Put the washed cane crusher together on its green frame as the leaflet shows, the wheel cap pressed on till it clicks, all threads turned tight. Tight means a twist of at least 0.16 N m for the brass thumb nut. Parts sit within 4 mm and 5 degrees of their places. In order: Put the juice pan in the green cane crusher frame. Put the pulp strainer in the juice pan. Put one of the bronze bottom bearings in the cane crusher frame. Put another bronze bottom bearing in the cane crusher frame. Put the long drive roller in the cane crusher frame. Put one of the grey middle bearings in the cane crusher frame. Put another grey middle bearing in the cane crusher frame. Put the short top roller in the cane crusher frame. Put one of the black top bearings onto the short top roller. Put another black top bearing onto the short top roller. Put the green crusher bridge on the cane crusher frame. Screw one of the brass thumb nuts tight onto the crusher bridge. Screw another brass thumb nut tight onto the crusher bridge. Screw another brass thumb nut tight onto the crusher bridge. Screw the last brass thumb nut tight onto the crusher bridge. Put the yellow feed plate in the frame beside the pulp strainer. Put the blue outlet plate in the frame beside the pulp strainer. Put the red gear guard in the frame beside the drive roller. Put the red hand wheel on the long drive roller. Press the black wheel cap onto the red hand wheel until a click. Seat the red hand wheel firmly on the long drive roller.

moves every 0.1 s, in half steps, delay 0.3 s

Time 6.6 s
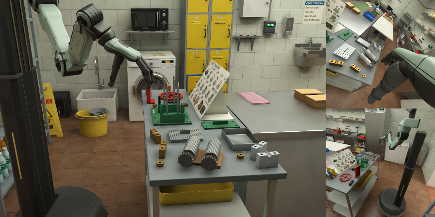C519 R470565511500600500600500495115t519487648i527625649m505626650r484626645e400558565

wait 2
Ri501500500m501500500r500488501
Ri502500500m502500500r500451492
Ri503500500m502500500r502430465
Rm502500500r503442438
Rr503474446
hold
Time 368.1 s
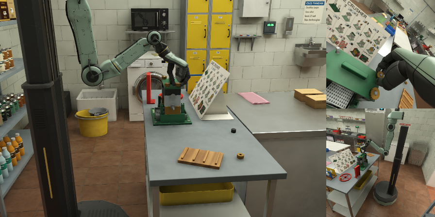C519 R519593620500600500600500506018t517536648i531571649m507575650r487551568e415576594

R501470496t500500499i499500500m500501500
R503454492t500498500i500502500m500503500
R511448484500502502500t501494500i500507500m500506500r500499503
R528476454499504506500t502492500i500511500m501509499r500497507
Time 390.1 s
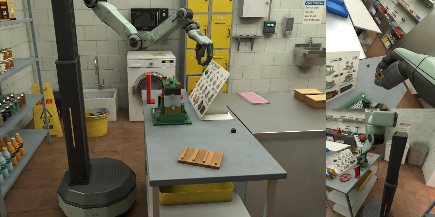C519 R551568629499600498569499427019t519535649i532573651m507574650r486552567e463550690

R458514536
R445518546502504500500
R433524555502506500500
R425526564502506500500
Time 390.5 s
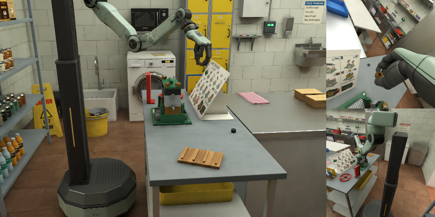C519 R548569631499600498568499427019t519535649i532573651m507574650r486552567e461553692

R420530569502506500500
R418530567504506501500
R428528558504504501500
R443528547503504503500
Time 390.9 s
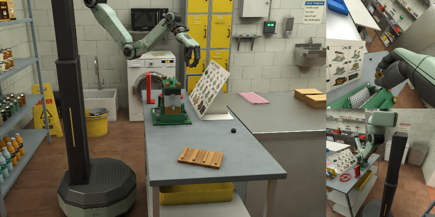C519 R532574645500600498565499424019t519535649i532573651m507574650r486552567e448570703

R458530534
R473530523
R485526513t502514496i498489496
R495518505500500500500
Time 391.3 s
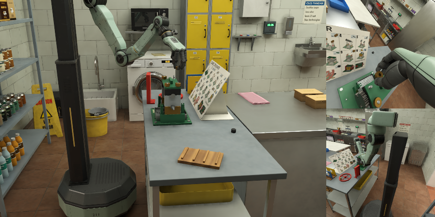C519 R518580657500600500562499422019t519535649i532573651m507574650r486552567e436578711

R498508502
R500502500
hold
hold
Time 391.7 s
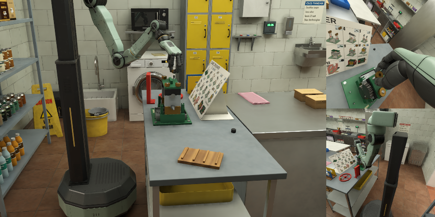C519 R515585659500600500562500422019t518535649i532573650m507574650r486552567e433580713

R500498502498500502500
R499498504491500502500
R501498506487500503500
R502500509485500505500
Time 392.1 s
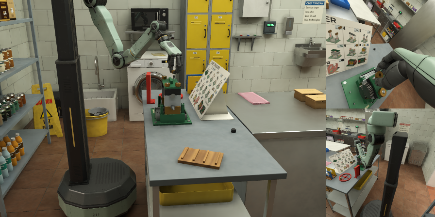C519 R515585659500600500562500422019t518535649i532572650m507574650r486552567e433580713

R500500508485500505500
R501500506487500503500
Rt504515496
R500500502496500501500
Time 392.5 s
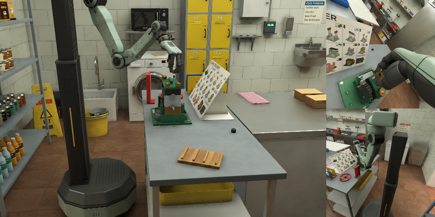C519 R515585660497599490562494422019t518535649i532572650m507574650r486552567e432581717

hold
hold
hold
hold
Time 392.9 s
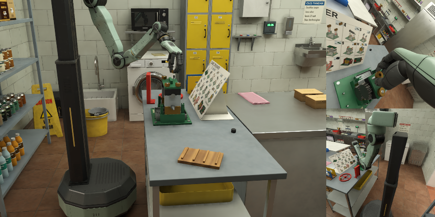C519 R515585660495599484562491422019t518535649i532573650m507574650r486552567e432582718

R500500500
R500504500
R500508500
R500510500
R500512502
R500510502
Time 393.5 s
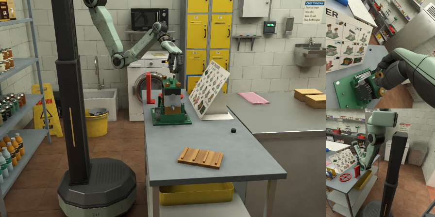C519 R515585660495599484562491422019t518535649i532573650m507574650r486552567e432582718

hold
hold
R500504500
R500510500
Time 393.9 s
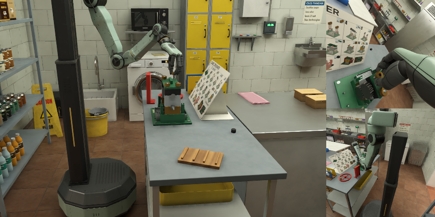C519 R515588661495599484562491422019t518535649i532573650m507574650r486552567e431583719

R498512500
R498514500
R498516498
R498516498
